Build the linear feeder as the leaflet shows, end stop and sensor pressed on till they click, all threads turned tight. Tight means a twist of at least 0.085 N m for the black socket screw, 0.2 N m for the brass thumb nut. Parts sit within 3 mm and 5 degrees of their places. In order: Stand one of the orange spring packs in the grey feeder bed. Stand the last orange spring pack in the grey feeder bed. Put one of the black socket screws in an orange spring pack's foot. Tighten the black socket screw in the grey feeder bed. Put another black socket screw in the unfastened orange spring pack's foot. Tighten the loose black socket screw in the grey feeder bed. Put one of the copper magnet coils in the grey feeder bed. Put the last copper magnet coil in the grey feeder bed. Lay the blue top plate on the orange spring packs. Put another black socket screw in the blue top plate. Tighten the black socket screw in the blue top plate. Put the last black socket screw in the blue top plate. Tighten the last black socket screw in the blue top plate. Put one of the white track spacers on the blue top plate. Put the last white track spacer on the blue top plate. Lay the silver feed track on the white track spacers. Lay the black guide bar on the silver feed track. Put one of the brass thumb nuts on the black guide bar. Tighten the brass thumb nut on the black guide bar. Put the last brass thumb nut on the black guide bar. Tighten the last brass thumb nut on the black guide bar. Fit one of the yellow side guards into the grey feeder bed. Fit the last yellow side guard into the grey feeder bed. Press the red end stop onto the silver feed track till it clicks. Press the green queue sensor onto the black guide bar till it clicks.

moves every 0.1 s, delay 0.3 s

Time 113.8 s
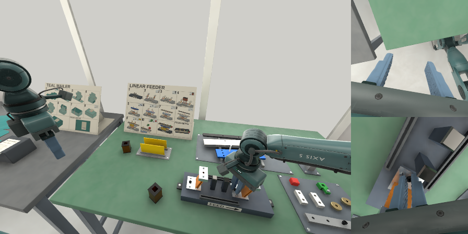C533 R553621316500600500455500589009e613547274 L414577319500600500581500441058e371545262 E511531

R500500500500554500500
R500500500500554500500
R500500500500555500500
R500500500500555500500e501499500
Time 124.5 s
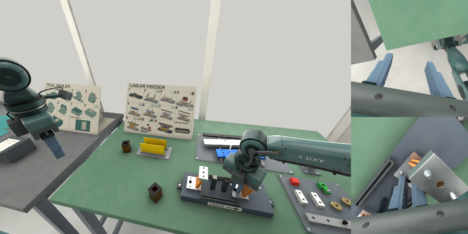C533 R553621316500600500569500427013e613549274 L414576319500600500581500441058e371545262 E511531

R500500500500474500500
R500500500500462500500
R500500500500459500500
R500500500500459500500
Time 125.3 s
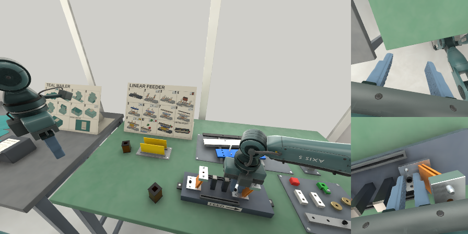C533 R553621316500600500599500484015e613549274 L414576319500600500581500441058e371545262 E511531

R500500500500485500500
hold
hold
R500500500500500500486
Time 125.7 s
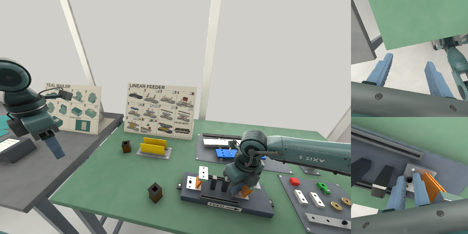C533 R553621316500600500592500540015e613549274 L414576319500600500581500441058e371545262 E511531

hold
hold
R500500500
R500500500500503500500
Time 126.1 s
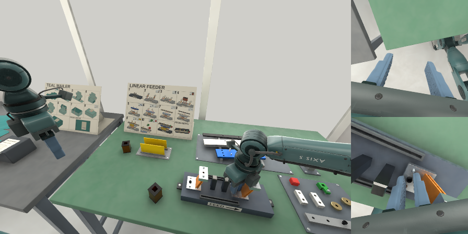C533 R553621316500600501590500543011e613549274 L414576319500600500581500441058e371545262 E511531

R500500500500517500500
R500501500500532500500
R500501500500539500500e499499501
R500501500500541500500
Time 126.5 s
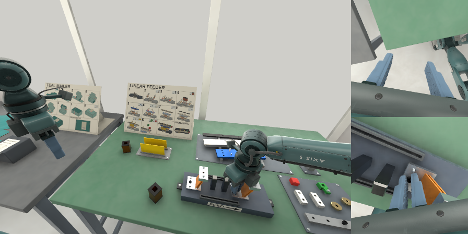C533 R553621316500600501591500542008e613549274 L414576319500600500581500441058e371545262 E511531

R500501500500541500500
R500501500500538500500
R500501500500523500500
R500501500499508499500
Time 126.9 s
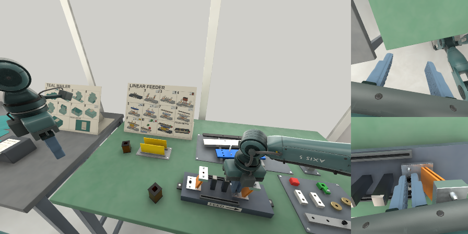C533 R553621317500600501599500490008e613549274 L414576319500600500581500441058e371545262 E511531

hold
R500501500500500500500
R500501500500500500510 L500500501500500500503
R500501500500500500509 L502497505500501500500
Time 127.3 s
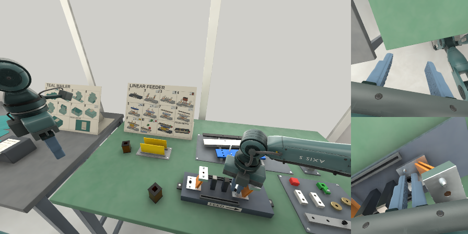C533 R553621317500600500589500455009e613549274 L414577319500600500581500441058e371545262 E511531

R500500500 L505495511500504500500
R500494500 L510498523500509500500
R500486500 L515503534500513500500
R500474500 L518509542500515500500e516481533
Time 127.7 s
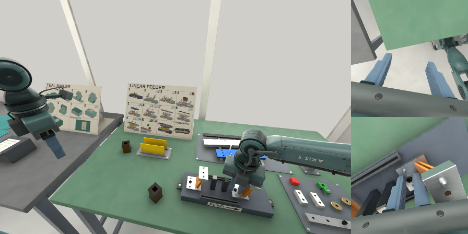C533 R553621316500600500589500455018e613549274 L414576319500600500580500440061e371545263 E511531

R500463500500499500500 L519514547500517500500
R502458499 L519517548501518500500
R505457496500498501500e506478491 L520522547501518500500
R516458489500494501500 L520525546501517500500
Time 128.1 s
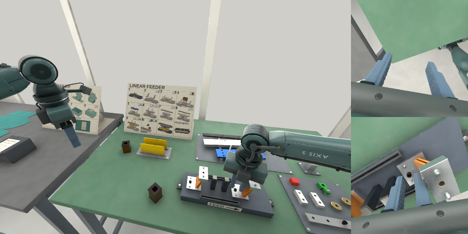C533 R553615316500600500589500455018e614546273 L420577333500600499568499427061e376538275 E511531

R528460483500491500500 L519528545501517500500
R537467477499488500500 L518532544501516500500e533503534
R540473475499487500500 L517535541501515500500
R543477474500486500500 L515538535501513500500
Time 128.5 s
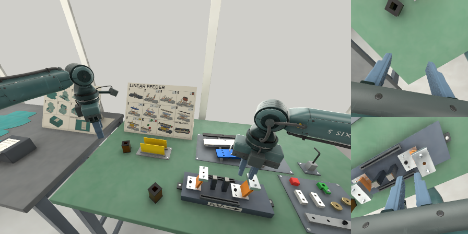C533 R557596314500600501591501459018e617538268 L429586354500600499546499411061e388535292 E511531

R544481474500485500500 L512540527501510500500
R546483474499485500500 L507537519501507500500
R546485474499485500500 L504531511501504500500
R546488474500485500500 L502522505
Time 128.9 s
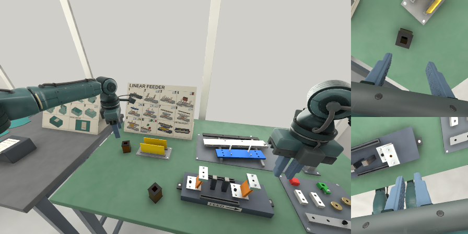C533 R574583304500600501597500477018e628535251 L436601372500600499525499403061e402538305 E511531

R546491473500486500500 L500513502
R543493473500487500500 L500506500500500500500
R538496475500487500500
R530500479499489499500
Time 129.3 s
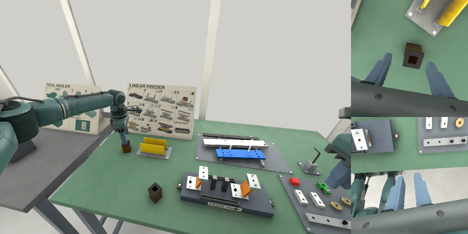C533 R594576292500600501600500500018e634539230 L438615377500600500518500402061e409545310 E511531

R522504483499492499500
R514506490500495500500
R507506495
R502504498500499500500
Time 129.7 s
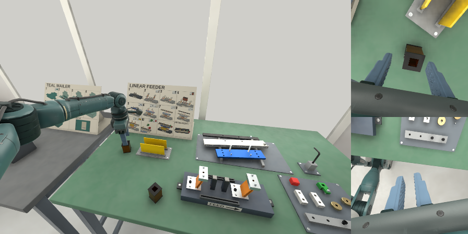C533 R611574281500600500598500519018e635544214 L438617377500600500518500402061e409546310 E511531

hold
hold
L498502496
L497506492500499500500
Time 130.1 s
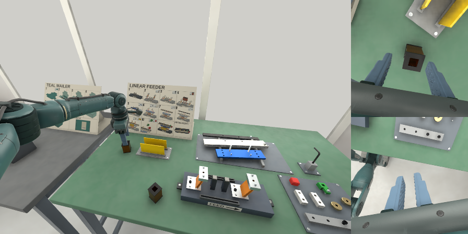C533 R615576278500600500597500524018e635546209 L438617377500600500518500402061e409546310 E511531

R500500500 L497513494e496501497
L498518497
L500516499
L500512500
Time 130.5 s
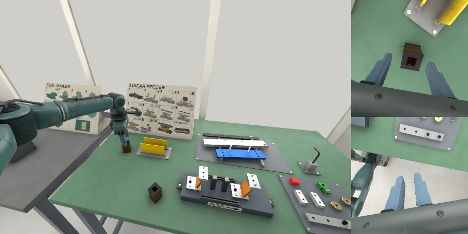C533 R615576278500600500597500524018e635546209 L438618376500600500519500402061e407546309 E511531

hold
hold
L500500500500500500465
hold
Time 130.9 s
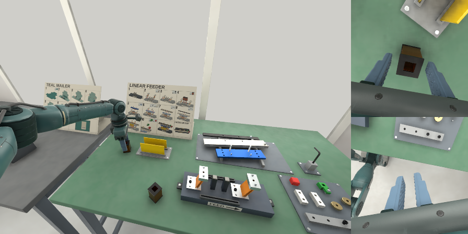C533 R615576278500600500597500524018e635546209 L437624375500600500519500402061e407548309 E511531

hold
hold
hold
hold
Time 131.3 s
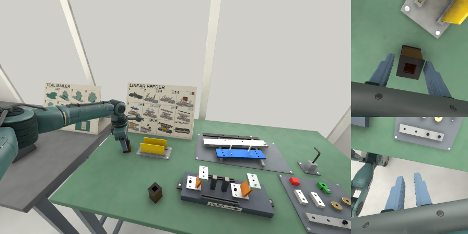C533 R615576278500600500597500524018e635546209 L437624375500600500519500402048e408548309 E511531

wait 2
L500493500
L502485499
L508471496
L515461491500502500500
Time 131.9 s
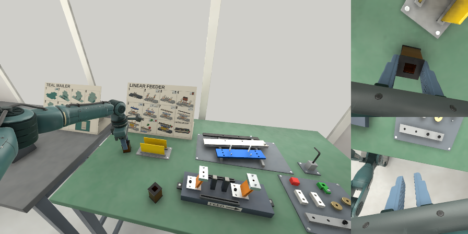C533 R615576278500600500597500524018e635546209 L437624375500600500519500402036e408548309 E511531

L527459485500503500500e498480498
L538462479500504500500e502478499
L545467475500505500500e507481502
L547474473499506500500e511485504
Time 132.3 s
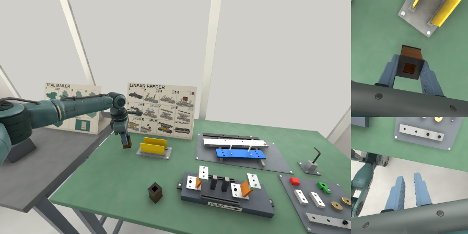C533 R615576278500600500597500524018e635546209 L441613373500600500518500402036e406544308 E511531

L550478472499506500500
L550482472500506500500
L551485471500506500500
L551487471500505499500e526489509
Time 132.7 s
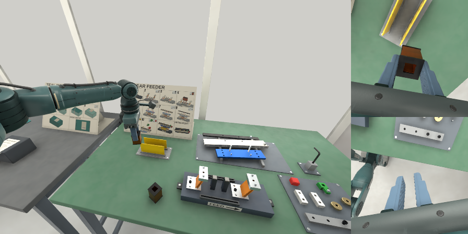C533 R615576278500600500597500524018e635546209 L459599363500600500511500401036e408536309 E511531

L552489471500506499500e530489509
L552491471500506500500e533492509
L553493470499506500500e538494509
L553495471500506500500e540494507
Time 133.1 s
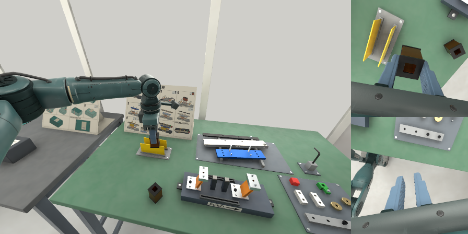C533 R615576278500600500597500524018e635546209 L482592350500600500502500400036e418531312 E511531

L552498471500506500500e542496505
L552501471500506499500e544498503
L549505473500505499500e542501501
L544507475500505500500e540503499
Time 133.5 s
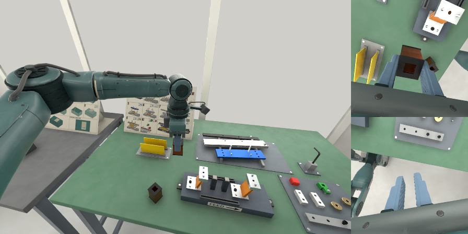C533 R615576278500600500597500524018e635546209 L505589337499600500493500400036e434528316 E511531

L534510480500504500500e533504498
L525513486500503499500
L514513493
L506510497
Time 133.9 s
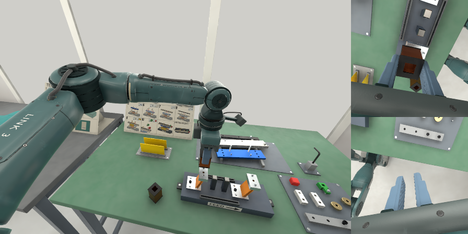C533 R615576278500600500597500524018e635546209 L527591325500600500484500401036e453528317 E511531

hold
L500501499
hold
hold
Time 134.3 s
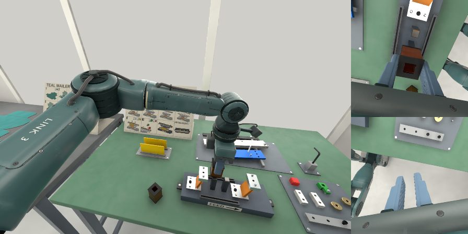C533 R615576278500600500597500524018e635546209 L534597321500600500482500402036e460531316 E511531

hold
L500500500
L500502500
L499504500
L499505500
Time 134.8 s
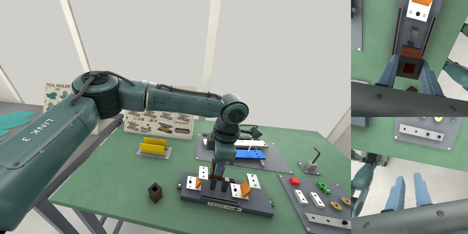C533 R615576278500600500597500524018e635546209 L534597321500600500482500402036e460531316 E511531

L499504500
L499504499
L500504499501500499500
L500504500
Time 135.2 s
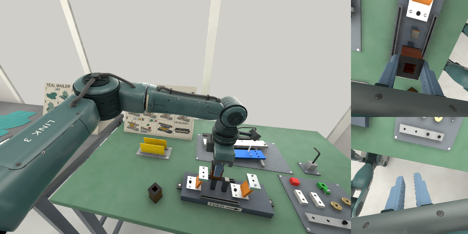C533 R615576278500600500597500524018e635546209 L534599321500600500482500402036e460532316 E511531

L500504500500500500500
L500505500
L500505500
L500505500
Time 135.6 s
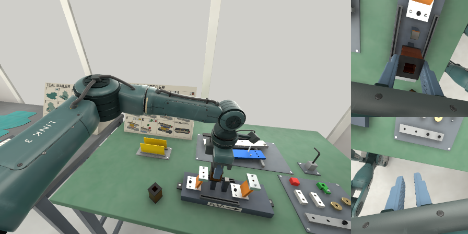C533 R615576278500600500597500524018e635546209 L534601321501600501482501402036e460533317 E511531

L500505500
L500505500
L500505500
L500505500
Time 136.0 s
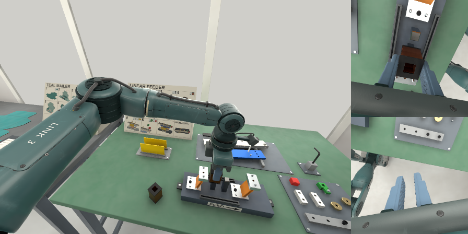C533 R615576278500600500597500524018e635546209 L534604321501600501482501402036e460535317 E511531

L500504500
L500504500
L500505500
L500505500
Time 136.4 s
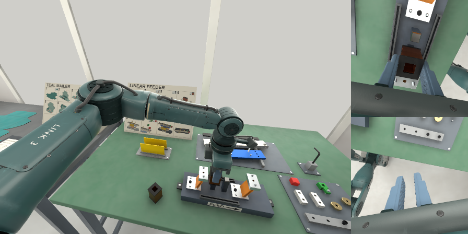C533 R615576278500600500597500524018e635546209 L534606321501600501482501402036e460536317 E511531

L500505500
L500505500
L500505500
L499505500e500500500
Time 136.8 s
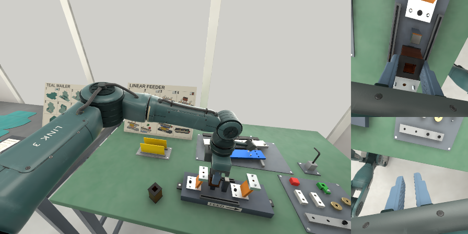C533 R615576278500600500597500524018e635546209 L534609321501600501482501402036e461537317 E511531

L499505500e500500500
L499505500e501501500
L500505500
L500505500
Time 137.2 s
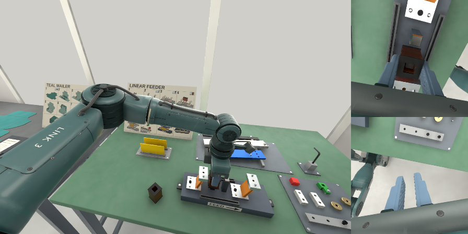C533 R615577278500600500597500524018e635546209 L534611321501600501482501402036e461538317 E511531

L499504500
L499504500
L499505500
L499506500
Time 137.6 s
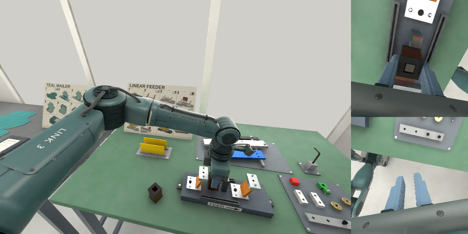C533 R615577278500600500597500524018e635546209 L534614321501600501482501402036e461539317 E511531

L499505500
L499503500
L499502501
L499503501
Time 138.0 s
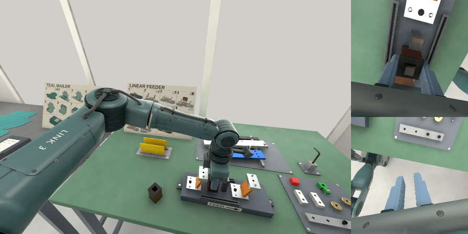C533 R615577278500600500597500524018e635546209 L534616321501600501482501402036e461541318 E511531

hold
hold
L500499500
hold
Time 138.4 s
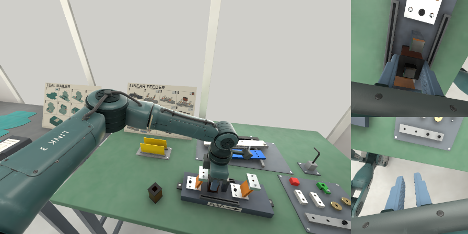C533 R615577278500600500597500524018e635546209 L534617321501600501482501402036e462541318 E511531

hold
hold
L500500500500500500510
L500500500500500500509
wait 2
L500498500
L499493500
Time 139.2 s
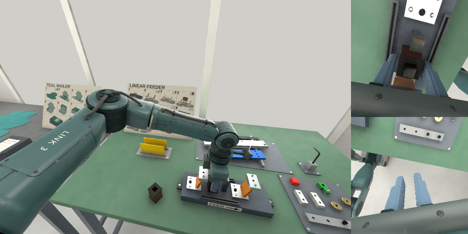C533 R615576278500600500597500524018e635546209 L534617321501600501482501402045e462542318 E511531

L499485500
L499474500
L496464499500498500500
L489457499500494500500e486474498
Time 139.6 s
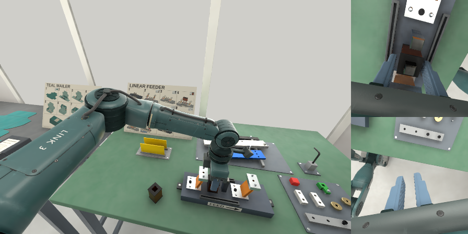C533 R615577278500600500597500524018e635546209 L534615321501600501482501402045e461541318 E511531

L480457499500489500500e478473498
L468469498499482500500e468478498
L460484498499477500516
L456497498500476501500
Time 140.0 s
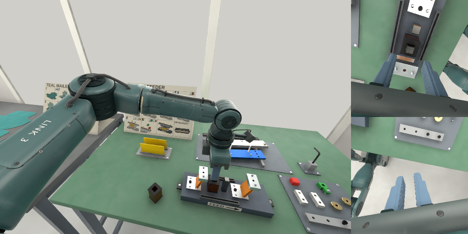C533 R615577278500600500597500524018e635546209 L530598321501600501488501401045e457533317 E511531

L456507498500475501500
L457514498499475501500
L458519498499476500500
L459523498499477500500e463507493
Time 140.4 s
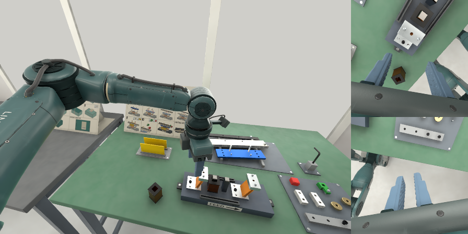C533 R615576278500600500597500524018e635546209 L513593319501600501522501403061e441526316 E511531

L461526498500478500500e468508492
L465527498500481501500e471510492
L471527498499484500500e477511493
L479525499499488500500e483510495
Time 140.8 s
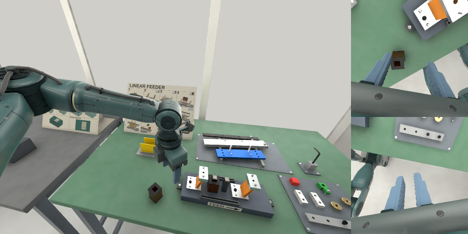C533 R615576278500600500597500524018e635546209 L494602318500600500556500417061e424528314 E511531

L487521499500492500500e491510498
L494514499
L497509500500499501500
hold
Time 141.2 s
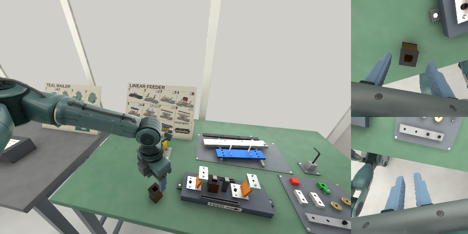C533 R615576278500600500597500524018e635546209 L483613318500600499573499431061e413533311 E511531

hold
hold
L501503498500498499500
L502508496500497499500
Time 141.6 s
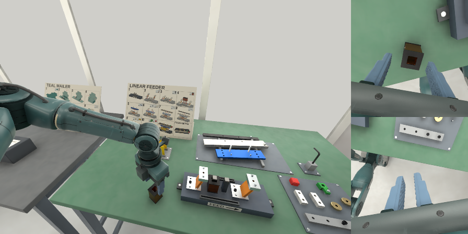C533 R615577278500600500597500524018e635546209 L482617317499600500574500433061e412535311 E511531

L501514496
L501518499
L501515500
L500510500
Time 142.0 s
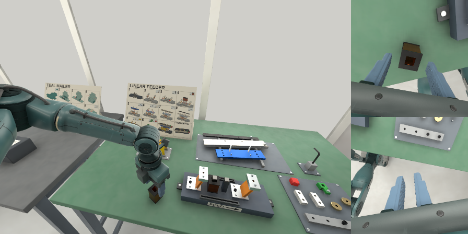C533 R615577278500600500597500524018e635546209 L482619316500600500576500435061e412536311 E511531

hold
L500501500
L500500500501500500465
hold
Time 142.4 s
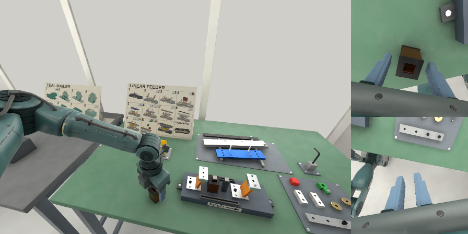C533 R615577278500600500597500524018e635546209 L482625316500600500576500435061e414540312 E511531

hold
hold
hold
hold
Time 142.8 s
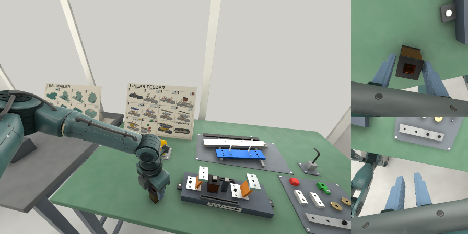C533 R615577278500600500597500524018e635546209 L482625316500600501576500435043e414540312 E511531

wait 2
L500494500
L501485500
L505472500500502500500
L510462500500505500500e504479498
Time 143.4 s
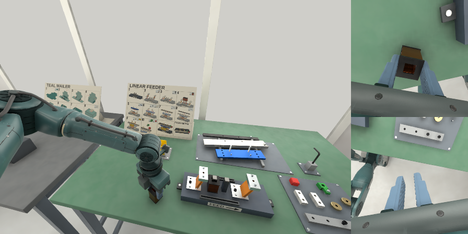C533 R615577278500600500597500524018e635546209 L482625316500600500576500435036e414540312 E511531

L520457501500510500500e513476501
L529457501500514500500e523478504
L536462501500518500500
L541468501500520500500
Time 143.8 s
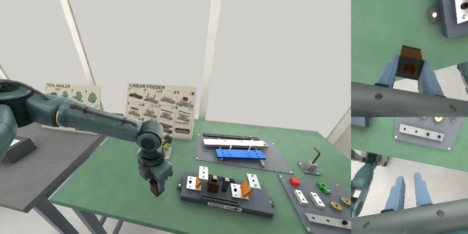C533 R615576278500600500597500524018e635545209 L486611316500600500572500431036e414534311 E511531

L543475502500521500500
L545479502500521500500
L546484501500522500500e544494504
L547488501500523500500
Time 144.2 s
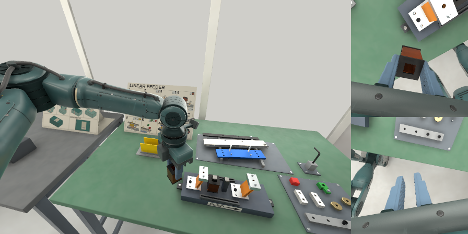C533 R615576278500600500597500524018e635546209 L502595317500600500550500414036e426526314 E511531

L548493502501523500500
L547498502500523499500
L544505502500521499500
L538511502501518500500
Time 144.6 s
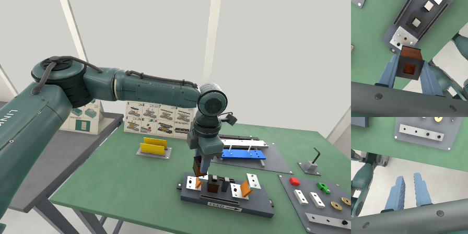C533 R615576278500600500597500524018e635546209 L523589318500600500518500402036e446524316 E511531

L527516501501513500500e528509495
L517519501500509499500
L508517501
L503512501500501500500
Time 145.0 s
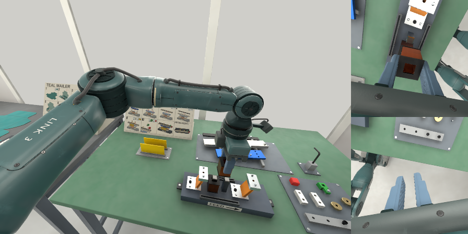C533 R615577278500600500597500524018e635546209 L541592319500600500488500401036e465529315 E511531

hold
L500501500
hold
hold
